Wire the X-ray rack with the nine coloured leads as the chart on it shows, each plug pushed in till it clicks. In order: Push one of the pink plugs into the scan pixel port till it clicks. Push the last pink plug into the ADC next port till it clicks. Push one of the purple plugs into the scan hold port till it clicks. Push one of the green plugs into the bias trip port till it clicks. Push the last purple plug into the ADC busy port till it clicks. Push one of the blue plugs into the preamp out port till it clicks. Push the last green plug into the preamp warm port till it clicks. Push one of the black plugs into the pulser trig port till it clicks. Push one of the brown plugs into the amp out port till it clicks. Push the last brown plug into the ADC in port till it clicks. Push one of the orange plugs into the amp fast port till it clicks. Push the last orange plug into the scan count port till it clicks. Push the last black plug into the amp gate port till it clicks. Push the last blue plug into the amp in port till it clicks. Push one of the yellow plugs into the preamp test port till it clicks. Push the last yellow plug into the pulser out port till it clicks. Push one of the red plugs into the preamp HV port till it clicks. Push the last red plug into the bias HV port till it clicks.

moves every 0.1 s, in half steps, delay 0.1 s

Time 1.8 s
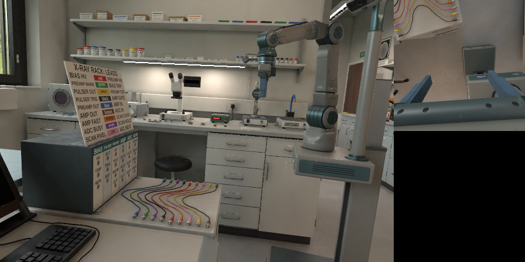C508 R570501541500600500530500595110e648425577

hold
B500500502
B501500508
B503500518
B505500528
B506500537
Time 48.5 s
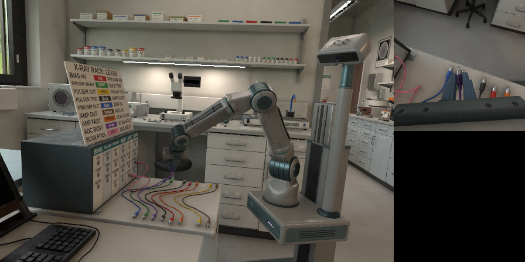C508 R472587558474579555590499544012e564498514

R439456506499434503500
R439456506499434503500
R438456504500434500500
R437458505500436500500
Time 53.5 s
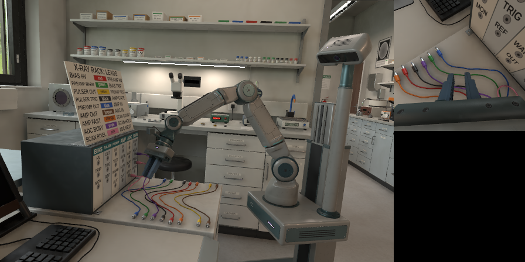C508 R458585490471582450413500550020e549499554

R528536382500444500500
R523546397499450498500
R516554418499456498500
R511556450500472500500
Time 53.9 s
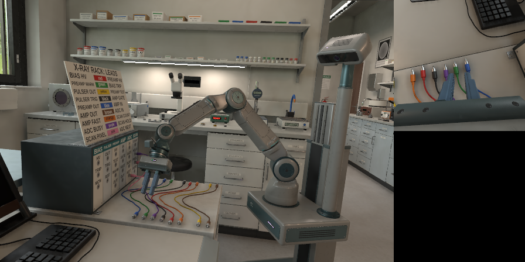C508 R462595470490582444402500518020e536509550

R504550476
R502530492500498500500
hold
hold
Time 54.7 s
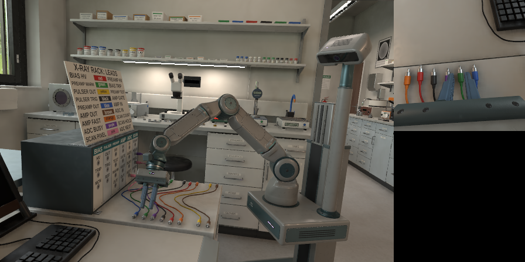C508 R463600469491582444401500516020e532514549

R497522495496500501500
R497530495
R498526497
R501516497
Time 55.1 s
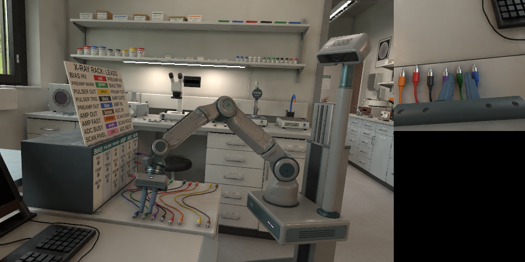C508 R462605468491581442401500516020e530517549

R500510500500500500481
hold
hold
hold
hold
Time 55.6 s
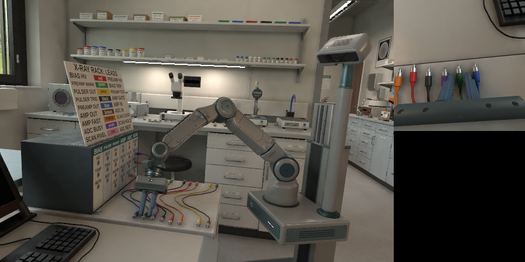C508 R462606468491581442401500516020e529517549

hold
hold
hold
R500496500
R501480504500506500500
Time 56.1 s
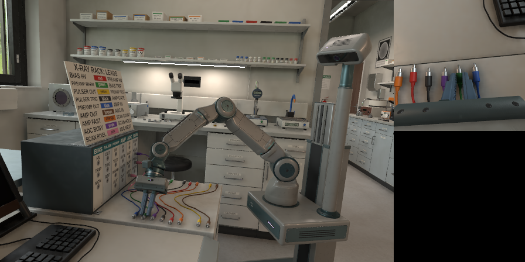C508 R462606468491581442401500516012e529517549

R500460507500516500500
R493448512498536501500
R486446511498552501500
R476448511500562500500
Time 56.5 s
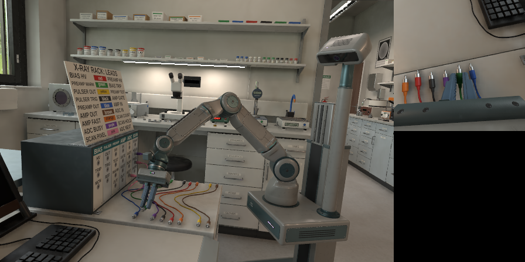C508 R461597470478580445407500537012e537509547

R470450510500564500500
R463456510500564500500
R461458509498564501500
R458460508499564503500
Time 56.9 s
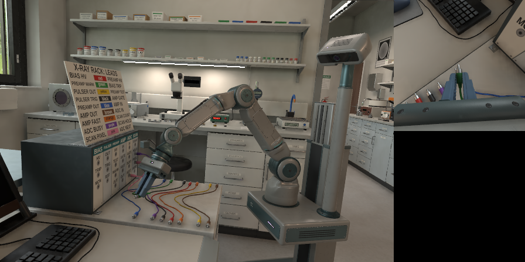C508 R454588472457580459432501573012e548501534

R456462509499564503500
R454462511501566502500
R453464509500566500500
R452464507501566502500
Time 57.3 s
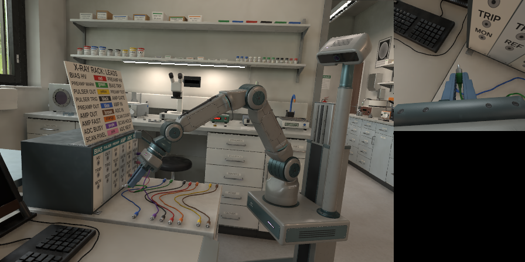C508 R445580474442580482470500595012e556502515

R450468511501564502500
R445474512501556502500
R443482511501546502500
R444498510501528502500
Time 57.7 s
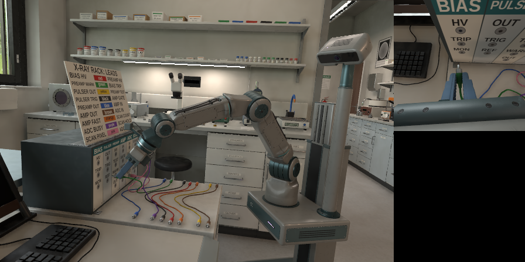C508 R434574476439579505509500600012e553512501

R454510506
R471510507
hold
R500500500498500501500
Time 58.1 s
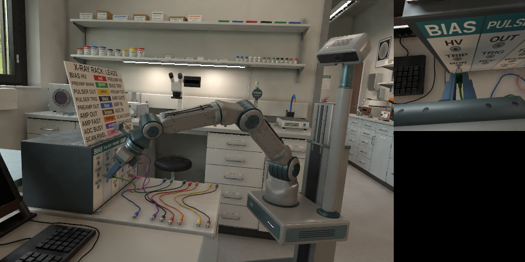C508 R428576477439579509514500599012e547518500

R500500500
hold
hold
R493498500501500497500
R486496500500500493500
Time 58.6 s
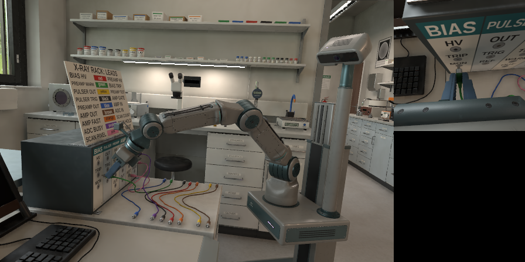C508 R428575477439579508514500599012e547518500

R479498501
R482500502
R482500502
R481500503
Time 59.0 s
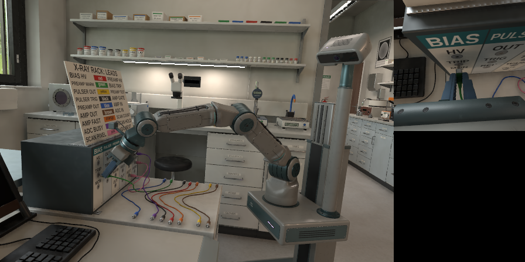C508 R424575477442581509514500599012e542522501

R476500504
R472500504
R473500506
hold
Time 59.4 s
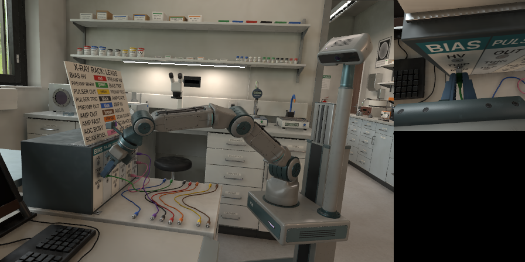C508 R423575477443582509514499599012e539525502

R482500505
R482500505499500506500
hold
hold
R489500502
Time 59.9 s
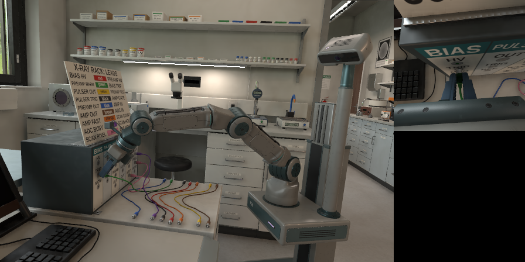C508 R423575477443582508514500599012e539525502

R497500502500500507512
R498500501
hold
R504500495
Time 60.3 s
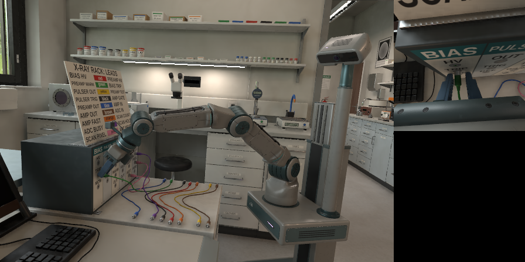C508 R422575478441580509515500599024e540524502

R507496496500498500500
R523482492501496497500
R545466492501490494500
R566470491501468494500
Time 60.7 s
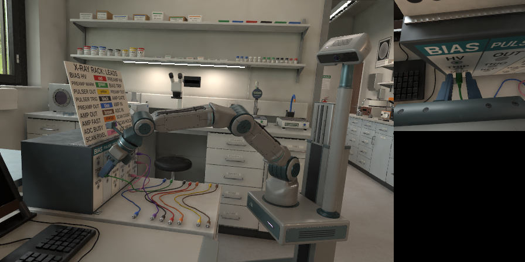C508 R425573477442581508513500599024e544519502

R576490491501446497500
R577514493500434500500
R576528489498430501500
R575538487500430500500
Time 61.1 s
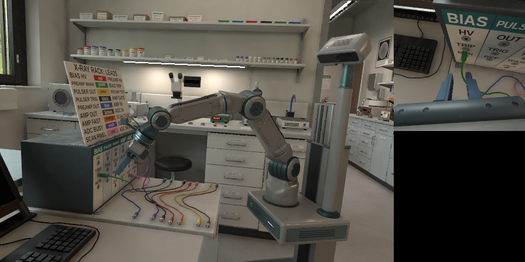C508 R440573475444582487477499597024e554503515

R573540488500430500500
R572542489500430500500
R570544490499430498500
R568546491499428498500
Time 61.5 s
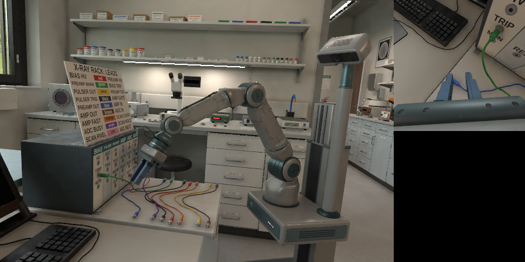C508 R456582472458582460430499571024e553498531

R564550489497428499500
R558556491497430499500
R548564490499434498500
R530562490499454498500
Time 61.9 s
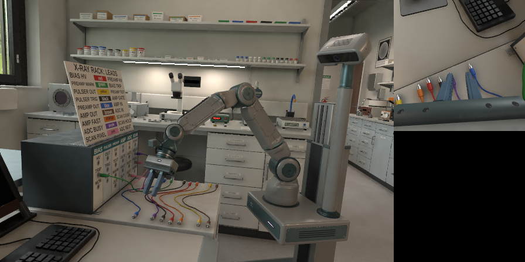C508 R468593469482581445405500531024e544503544

R513556491500478500500
R504534495500494500500
hold
hold
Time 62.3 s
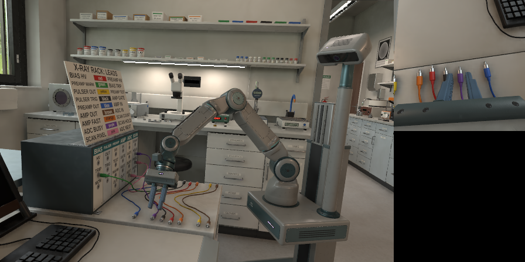C508 R470601468488581443402500521024e539507546

hold
hold
R498510497498500501500
R497520492496500501500
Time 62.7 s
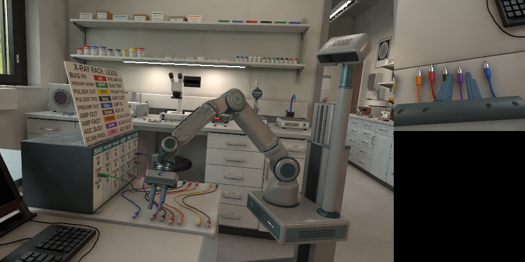C508 R470602468487581442402500521024e538508546

R497526492
R499524496
R501516497
R500510500500500500477
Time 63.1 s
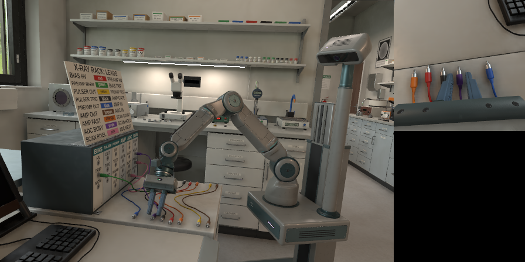C508 R469606467488580441402500521024e535510546

hold
hold
hold
R500496500
R502476506500504500500
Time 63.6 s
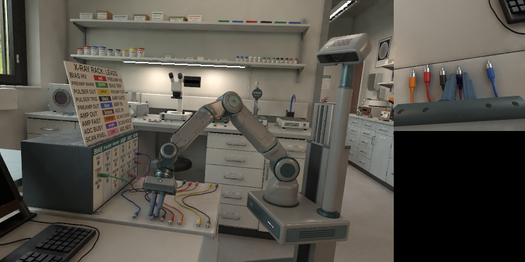C508 R469606467488580442402500521012e535511546

R499452517500512500500
R493434540500530500500
R479430564500546500500
R468434587500556500500
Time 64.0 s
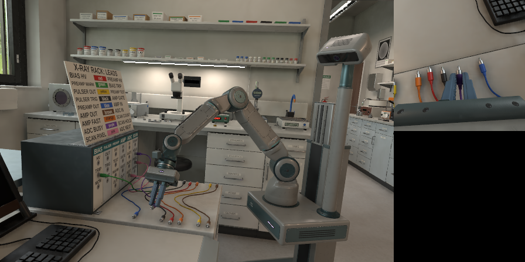C508 R468595474477580445408500539012e545502547

R459442603500560500500
R455450610500564500500
R454454613500564500500
R454462616500564500500
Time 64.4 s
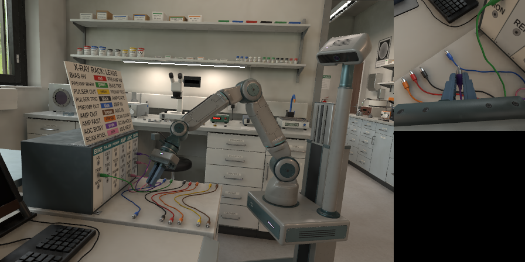C508 R458583499454580461437501577012e558494546

R452472617501564502500
R450482618501566502500
R450486618501566502500
R450492621500564500500
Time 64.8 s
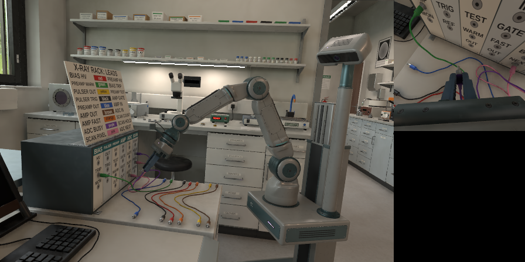C508 R449579523441579486477500597012e562492541

R449496619500562500500
R451510608501556502500
R455522589501546502500e460530457
R464538554501526502500
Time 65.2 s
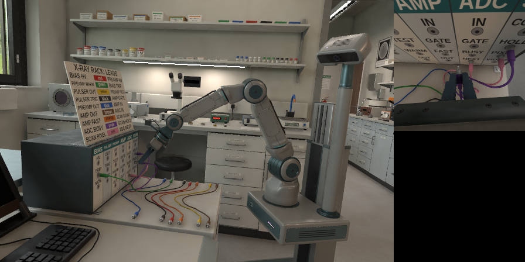C508 R441580541439579505509500600012e556496534

R474544526500510500500
R487532509
hold
hold
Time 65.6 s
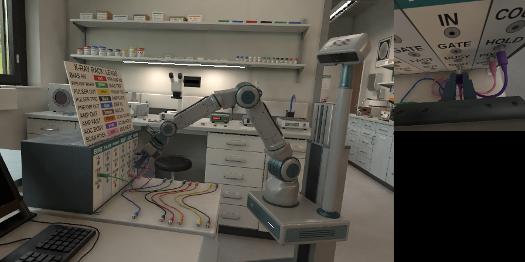C508 R437586545439579508514500599012e551499533

hold
hold
R492500503
R483498504
R481500503
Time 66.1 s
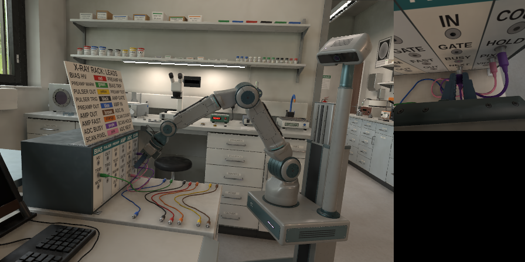C508 R436586545439579508514500599012e550500533

R482498502
R482498502
R481498503
R476498504
